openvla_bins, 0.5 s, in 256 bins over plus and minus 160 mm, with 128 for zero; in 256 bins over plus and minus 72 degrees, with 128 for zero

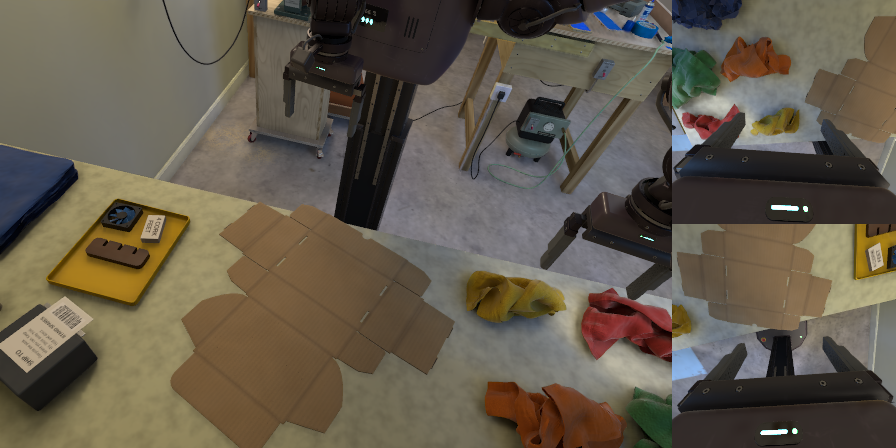R -28 -190 723, -12 66 74, -93 -33 14, 110. L 358 71 563, -12 66 74, -93 -33 14, 110. Base. Camera 741, 12 -66 -74

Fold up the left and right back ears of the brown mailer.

127 128 128 128 128 128 255 127 128 128 128 128 128 255 128 127 128
